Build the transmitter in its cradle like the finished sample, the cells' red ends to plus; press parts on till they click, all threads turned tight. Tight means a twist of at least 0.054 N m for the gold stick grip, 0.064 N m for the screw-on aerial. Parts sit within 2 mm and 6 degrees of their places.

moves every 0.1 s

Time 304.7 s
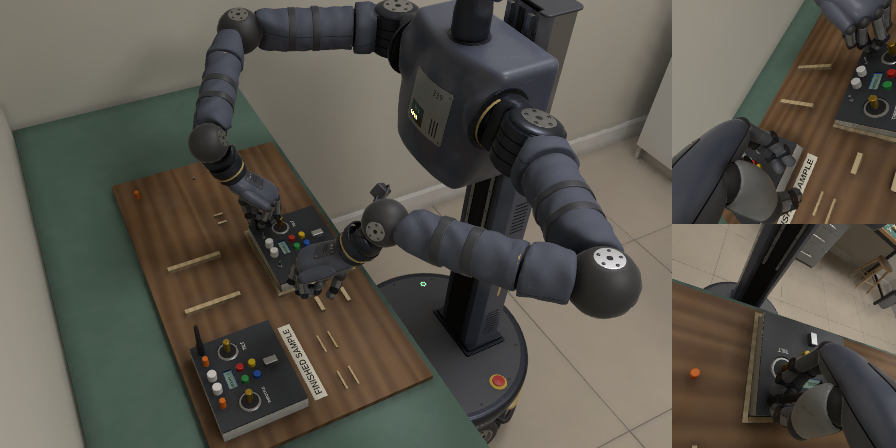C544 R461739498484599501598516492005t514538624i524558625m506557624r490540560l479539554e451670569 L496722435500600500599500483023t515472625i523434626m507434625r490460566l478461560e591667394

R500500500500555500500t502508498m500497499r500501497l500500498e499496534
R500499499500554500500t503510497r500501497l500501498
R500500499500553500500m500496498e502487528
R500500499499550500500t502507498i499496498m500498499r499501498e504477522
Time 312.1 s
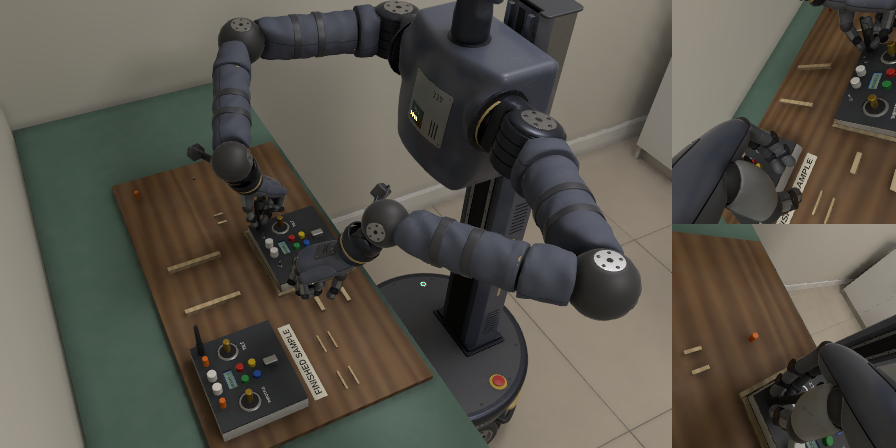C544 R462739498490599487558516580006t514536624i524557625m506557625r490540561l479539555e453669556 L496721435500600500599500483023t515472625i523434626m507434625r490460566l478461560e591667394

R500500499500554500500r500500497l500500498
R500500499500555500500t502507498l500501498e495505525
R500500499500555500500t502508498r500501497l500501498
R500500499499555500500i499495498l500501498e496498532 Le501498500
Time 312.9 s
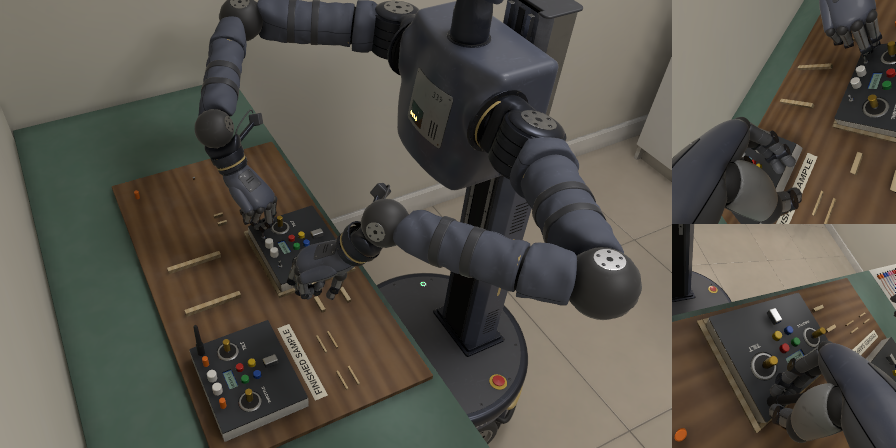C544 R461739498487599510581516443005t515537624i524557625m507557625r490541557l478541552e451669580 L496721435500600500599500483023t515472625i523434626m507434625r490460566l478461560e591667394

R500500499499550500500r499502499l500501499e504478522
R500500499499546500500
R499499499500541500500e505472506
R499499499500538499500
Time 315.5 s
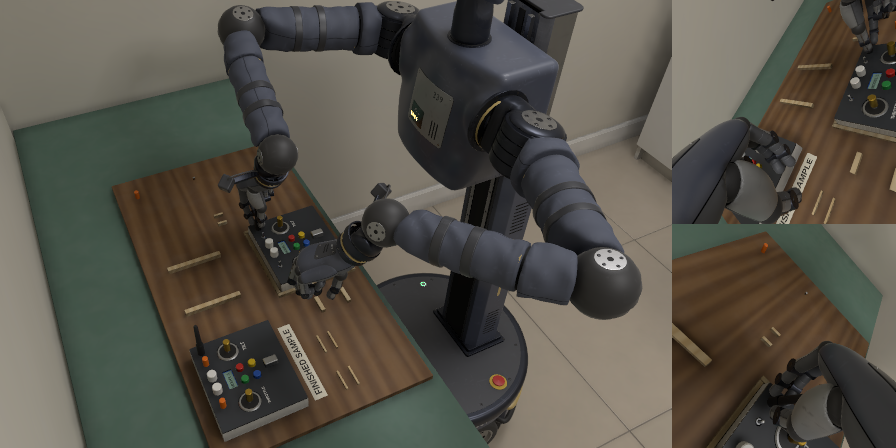C544 R462739498509599487441516579006t514536624i524557625m505556625r490543556l478542551e454663556 L496721435500600499599500483023t515472625i523434626m507434625r490460566l478461560e591667394

Rt500497500i500504500m500504500
Rt500497500m500504500
Rm500503500
Rt501498500i500502500r500499502l500499501
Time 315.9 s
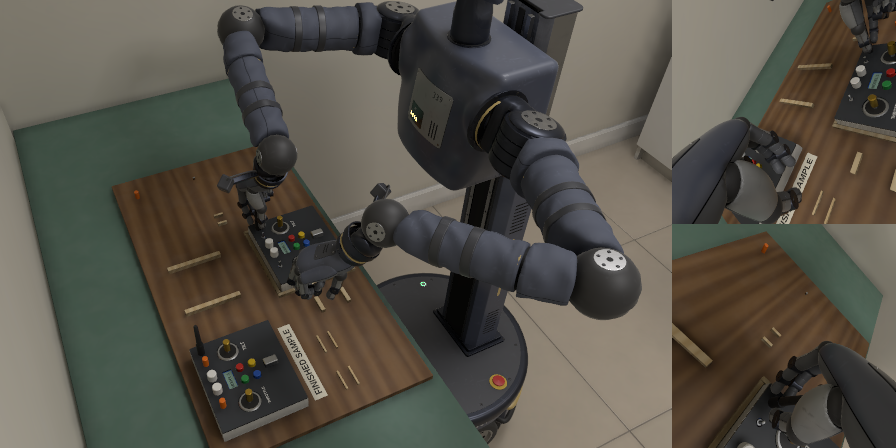C544 R462739498509599487441516579014t513532624i524561625m505561625r490543556l478542551e454663556 L496721435500600499599500483023t515472625i523434626m507434625r490460566l478461560e591667394

Rm501502501r501497503l501497503
Rr500498506l500499504
Rt501499500r500499504l500499503
Rm500501500r500500503l501499506
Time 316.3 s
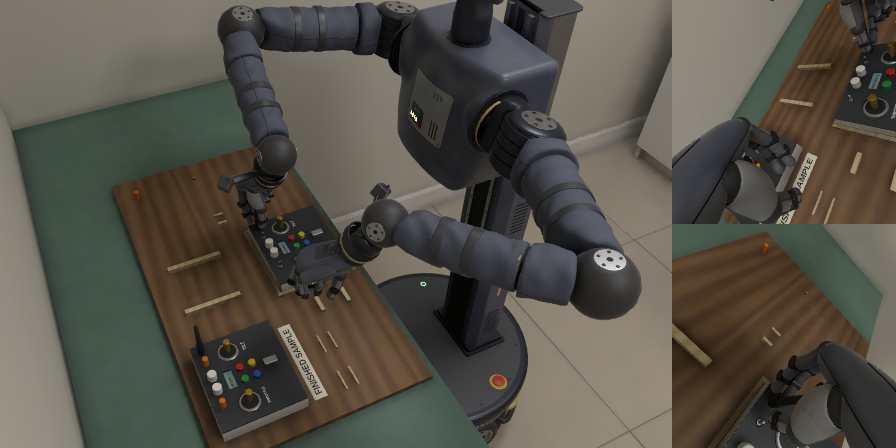C544 R462739498509599487441516579016t515531624i524562625m506562625r490541561l478540555e454663556 L496721435500600499599500483023t515472625i523434626m507434625r490460566l478461560e591667394

R500500500500495500500r500500502
R500499500500475500500r500500502e499492508
R500499500500455500500r500500502
R500498500500446500500r500500502e498488522
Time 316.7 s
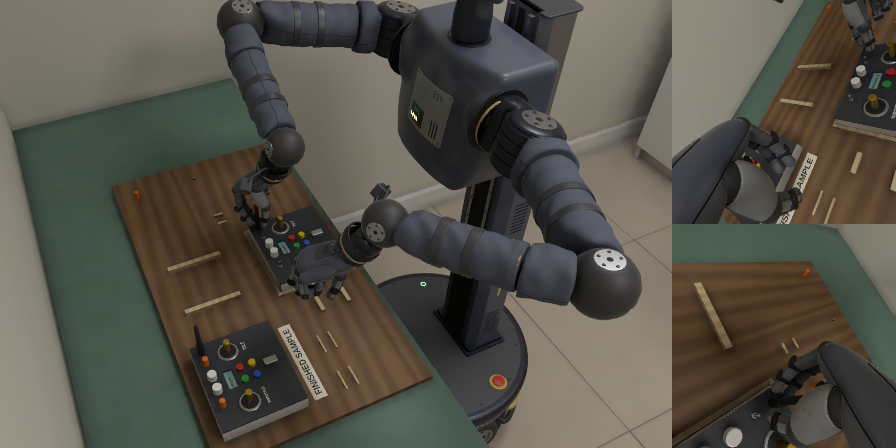C544 R462739498514599493412516545017t515531624i524562625m506563625r490540564l479539559e453661560 L496721435500600500599500483023t515472625i523434626m507434625r490460566l478461560e591667394

R500498500500445500500r500500502
R500498499500446500500r500500502e498492531
R500499499500446500500
R500499500500445500500e500495536
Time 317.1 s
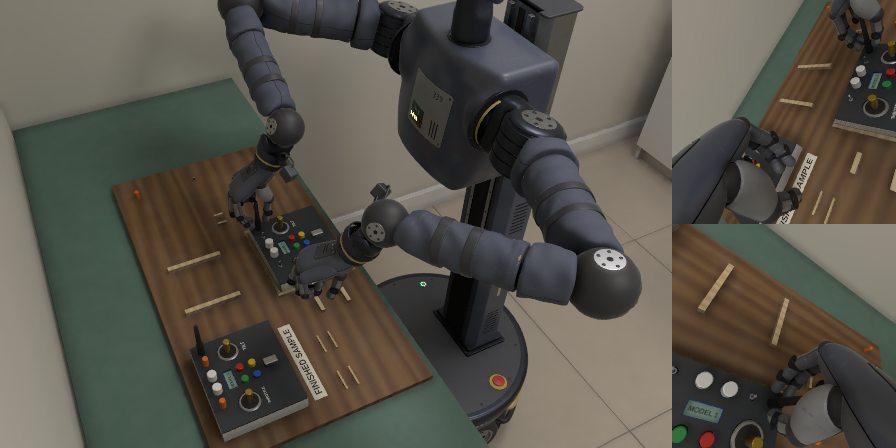C544 R462739498515599506408516465017t515531624i524562625m506563625r490540566l479539559e452657573 L496721435500600500599500483023t515472625i523434626m507434625r490460566l478461560e591667394

R501499500499445500500
R501500500499448500500e502498530
R500501499500450500500e503491520
R500500499500455500500
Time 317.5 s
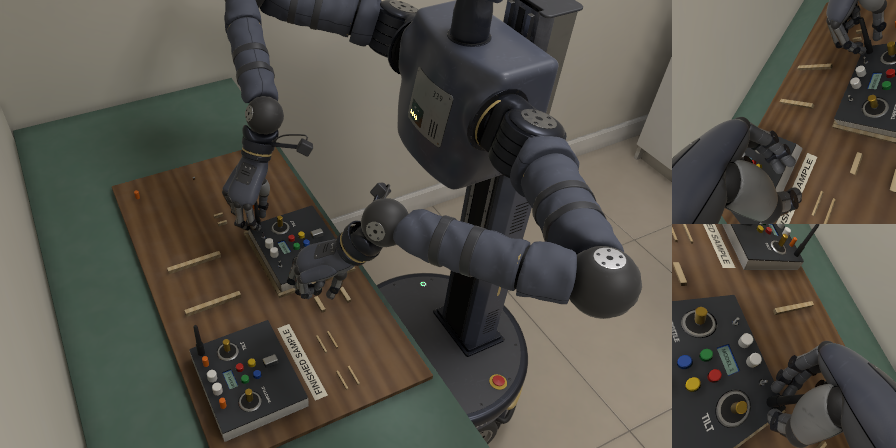C544 R462738498506599515459516410017t515531624i524562625m506563625r490540566l479539559e453655585 L496721435500600499599500483023t515472625i523434626m507434625r490460566l478461560e591667394

R500499499499461500500e503493506
R500500500499464500500
R500499500500464500500e497516506
R500500500500463500500e494533507
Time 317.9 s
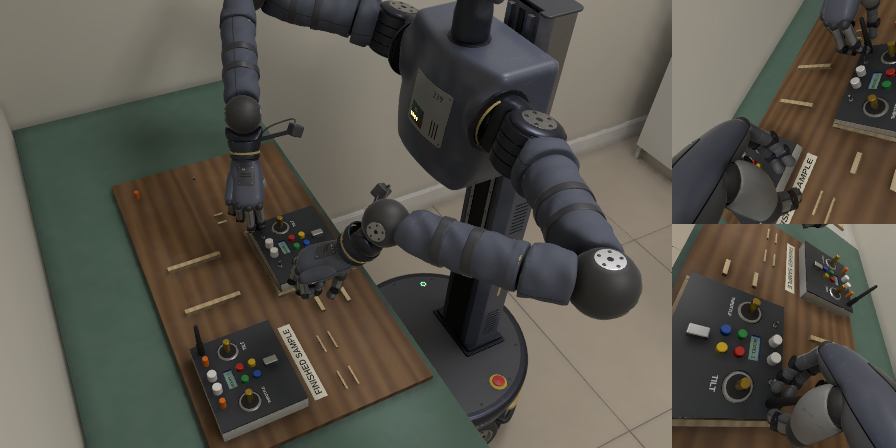C544 R462738498498599516512516402017t515531624i524562625m506563625r490540566l479539559e453656587 L496721435500600499599500483023t515472625i523434626m507434625r490460566l478461560e591667394

R500501501500462500500e495541505
R500501501500457500500e496543498
R501500501500451500500
R501500500500447500500
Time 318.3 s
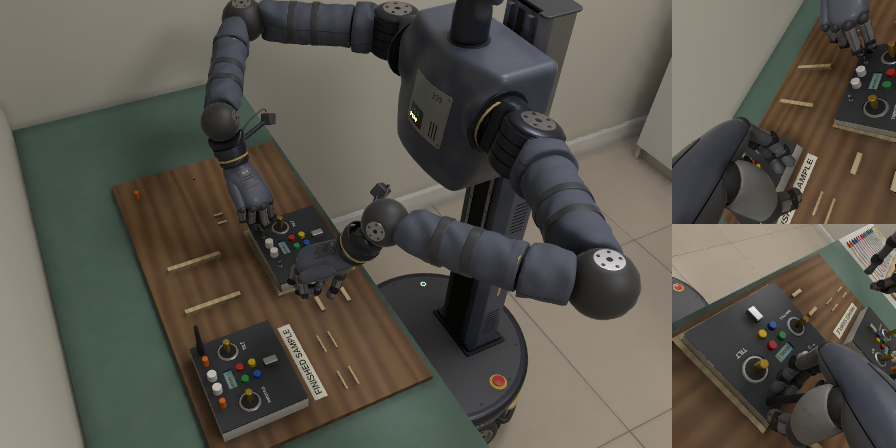C544 R462738498489599511571516431017t515531624i524562625m506563625r490540566l479539559e451672586 L496721435500600499599500483023t515472625i523434626m507434625r490460566l478461560e591667394

R501500500500445501500
R501500500500445501500e499504465
R500500501500445500500
R500501501500445500500
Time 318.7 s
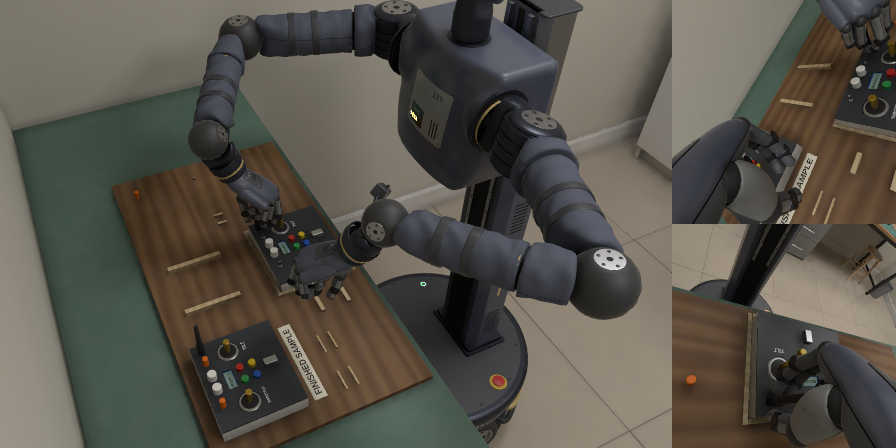C544 R462738498485599499599515505017t515531624i524562625m506563625r490540566l479539559e451676572 L496721435500600499599500483023t515472625i523434626m507434625r490460566l478461560e591667394

R500502501500445500500t500502500i499497500m500498500e503493466
R500502501500445501500t500504500i499495500m500495500
R500502501500447501500t500504500i500495500e504492475
R500502501500464501500t500504500i500494500m500495500
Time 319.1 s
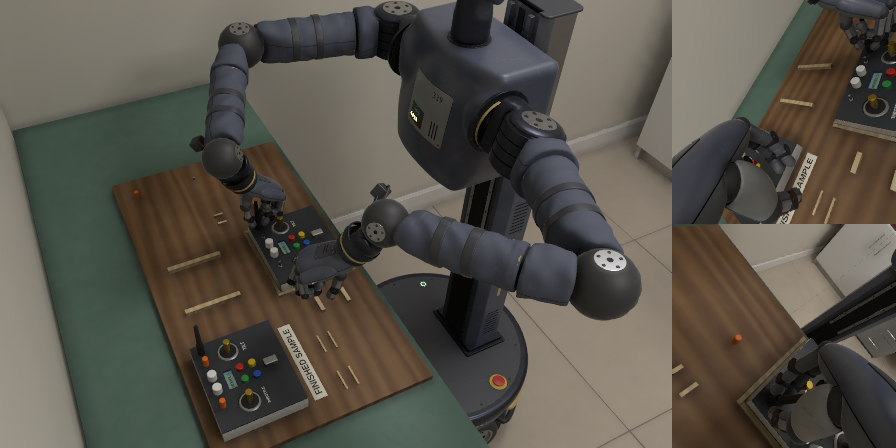C544 R462739498490599488566516574009t515534624i524559626m506558625r490540566l479539559e453673559 L496721435500600499599500483023t515472625i523434626m507434625r490460566l478461560e591667394

R499501501500485501500t500504500i500500499m500495500
Rt500502500m500495500
Ri499497499m500499499
Rt501508498i499493499m500497498r500500499l500501499
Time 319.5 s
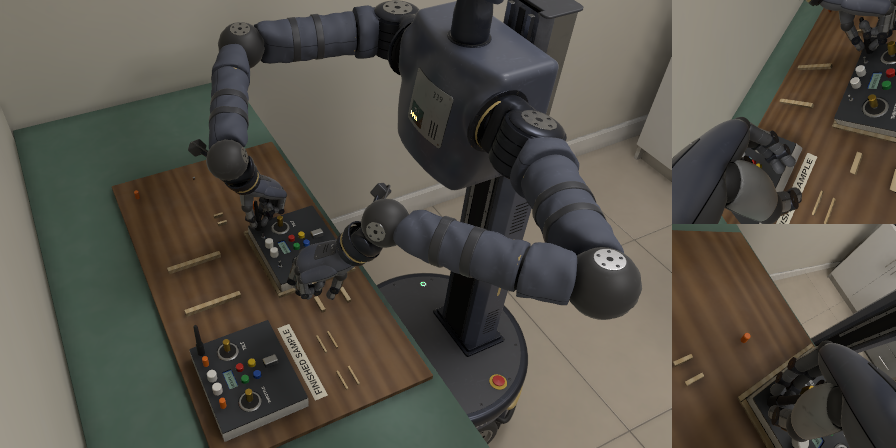C544 R462739498490599487561516578007t515535625i524558625m506556626r490540566l479539559e453673558 L496721435500600499599500483023t515472625i523434626m507434625r490460566l478461560e591667394

Rt502515495i498489498m500493496r500500497l500500498
R500500500500502500500l501500497
R500500500500518500500r500500497l501500497
R500500499500539500500t501513495i499492497r500500497e497504515
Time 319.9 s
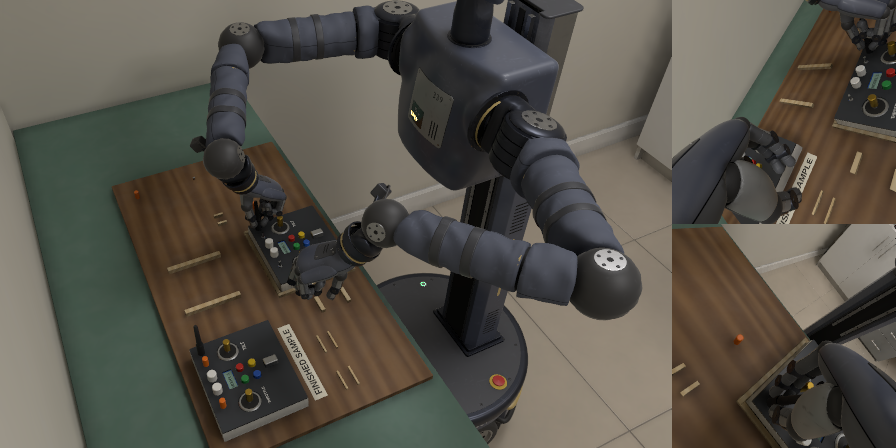C544 R462739498488599490575516565005t515536624i524556626m507556625r490540562l479539556e453673559 L496721435500600500599500483023t515472625i523434626m507434625r490460566l478461560e591667394

R499500499500550500500t502514495r500500497l500500498
R499500499500552500500t502516494i498491496m499492496r500500497l500500498e496502526
R499500499499552500500t503517493i497490496m499491495r500500497l500500498
R499500499499553500500t503518493l500501498e498500535
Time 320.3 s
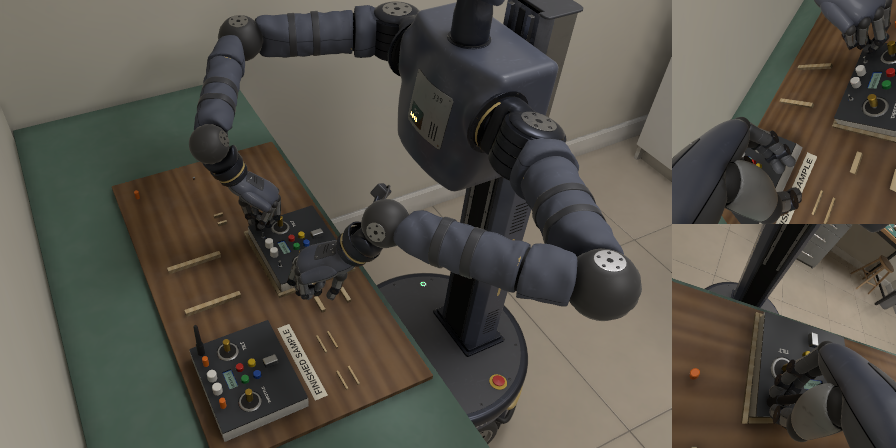C544 R462739498484599502598516493004t514537624i524556626m506555625r490540559l479539554e451675570 L496721435500600500599500483023t515472625i523434626m507434625r490460566l478461560e591668394

R499500499499553500500i497489496r500501498l500501498 Le499500500
R499500500499552500500e500493533
R499500500500552500500
R499500499500552500500t506518493r499501499l500501499e503484527
